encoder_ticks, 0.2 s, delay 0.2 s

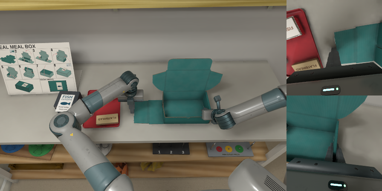R joints 113 26 -127 131 -135 72 -61, 607 -119 28, 67 0 -74, 0 -100 0, 9. L joints 88 48 -87 100 -91 92 -128, 616 296 12, 0 0 -100, 0 -100 0, 0. Torso joints 611. Base. Camera -6 218 972, 61 1 -80, 0 -100 -1
3334,2347,608,3543,514,2862,1349,9,3054,2598,1062,3187,1014,3099,587,0,611,0,0,2048

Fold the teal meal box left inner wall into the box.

3328,2344,606,3540,505,2865,1355,7,3053,2613,1085,3184,1047,3083,570,0,610,0,0,2048
